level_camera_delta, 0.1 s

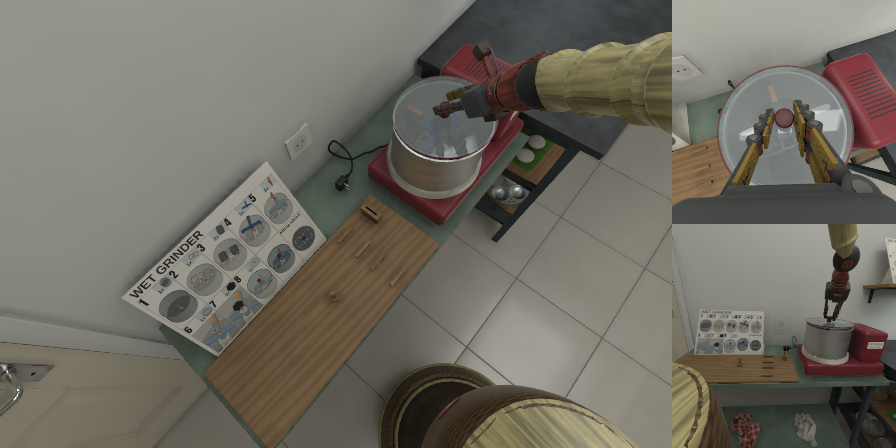R 193 657 572, -31 77 55, 86 -2 50, 31. Base. Camera 951, -9 91 40, 100 10 0

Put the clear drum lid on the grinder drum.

R500510499500500500481 B500500500
